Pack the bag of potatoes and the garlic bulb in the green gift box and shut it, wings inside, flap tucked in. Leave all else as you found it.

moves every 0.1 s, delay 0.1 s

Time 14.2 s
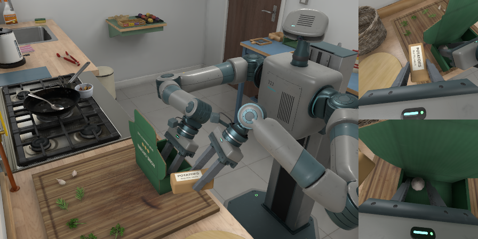C531 R487680458452583472450500586056e493640556 L514661430442580488480500598052e615647397

R508456525500492500500 L498498518500516501500
R499461534500486500500 L498498521500518500500
R489470541500481500500 L497498522500519500500
R484478544500478499500 L497498523500519500500
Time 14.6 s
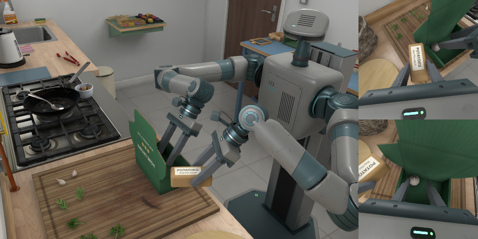C531 R489665466454583467441500581056e491633562 L513661435440580499498500600052e616648396

R482483545501476499500 L498498523500519500500
R482484545501476499500 L498498522500519501500
R482483545501476500500 L499498522500519501500
R482484546500476500500 L499499522500519500500
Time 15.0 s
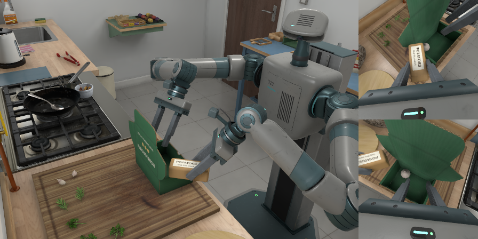C531 R483659481466584457421500561056e485632584 L512661443441580512520500598052e615649397

R482484546500476500500 L499499522500519500500
R482484545500477499500 L499499521500519500500
R485486539500480499500 L499498520500518500500
R489489530500484500500 L500498517500516500500
